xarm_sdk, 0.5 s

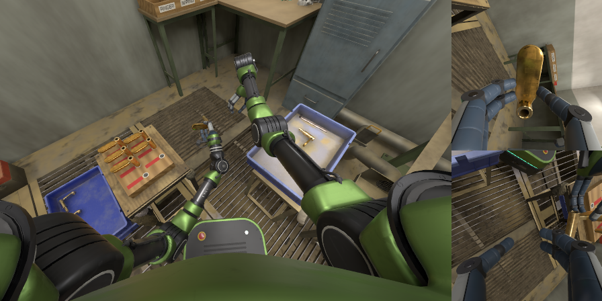R 724 -105 694, -26 38 -89, -29 85 45, 40, tips 0 -29 145, 12 28 147, -12 28 147. L 635 70 671, 91 38 -18, 29 -26 92, 29, tips 0 23 145, 12 -23 146, -12 -22 146. Base. Head -4 58. Camera 103 -5 1283, 53 -4 -85, -7 -100 0
right.set_servo_cartesian([723.6, -104.8, 693.9, 153.3, -6.1, -157.8])
right.set_gripper_position(269)
right.move_thumb(0.0, -29.0, 145.4)
right.move_index(11.5, 28.0, 146.8)
right.move_middle(-11.5, 28.1, 146.8)
left.set_servo_cartesian([634.8, 69.6, 671.1, 100.9, -20.2, 108.7])
left.set_gripper_position(193)
left.move_thumb(0.0, 22.9, 145.5)
left.move_index(11.5, -23.3, 145.7)
left.move_middle(-11.5, -22.3, 146.1)
base.move(0.0, 0.0, 0.0)
head.move(-4.0, 58.0)

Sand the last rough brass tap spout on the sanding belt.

right.set_servo_cartesian([708.8, -240.8, 654.3, 159.4, -6.4, -153.5])
right.move_thumb(0.0, -28.8, 145.9)
right.move_index(11.5, 28.1, 146.7)
right.move_middle(-11.5, 28.2, 146.7)
left.set_servo_cartesian([592.7, 139.1, 685.8, 118.1, -11.5, 113.2])
left.set_gripper_position(91)
left.move_thumb(0.0, 3.4, 138.8)
left.move_index(11.5, -6.6, 140.0)
left.move_middle(-11.5, -4.5, 140.3)
head.move(-4.1, 58.0)
